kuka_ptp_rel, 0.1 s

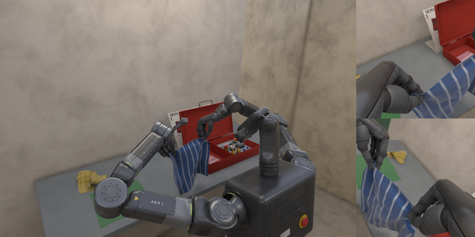R joints 114 38 -65 109 91 -81 47, 445 -43 295, 0 20 -98, 84 53 11, 0, tips 9 40 124, 18 43 123, 4 53 128, -13 47 122, -28 49 109. L joints 124 58 -83 120 94 -67 68, 448 127 265, 0 -44 -90, -99 13 -6, 0, tips 14 -41 125, 20 -53 126, 4 -49 126, -13 -47 122, -28 -49 109. Torso joints 207. Base. Camera -382 650 782, 78 -52 -34, -56 -83 -1

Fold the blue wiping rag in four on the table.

R: PTP_REL {A1 1.09, A2 0.09, A3 -0.29, A4 2.11, A5 -0.45, A6 -1.64, A7 5.45}
L: PTP_REL {A1 1.34, A2 -0.37, A3 0.42, A4 1.19, A5 0.11, A6 -2.04, A7 0.90}
